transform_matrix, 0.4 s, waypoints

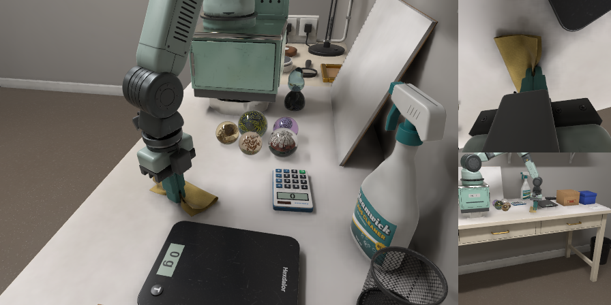R 485 -37 15, -6 3 -100, 90 -43 -7, 5. Camera 933 180 425, -82 -19 -54, -22 98 -2
matrix: 0.433 0.899 -0.059 0.485 0.901 -0.432 0.031 -0.037 0.002 -0.067 -0.998 0.015; gripper: 0.005

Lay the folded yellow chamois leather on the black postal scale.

matrix: 0.435 0.899 -0.062 0.483 0.901 -0.433 0.032 -0.036 0.002 -0.069 -0.998 0.016; gripper: 0.006
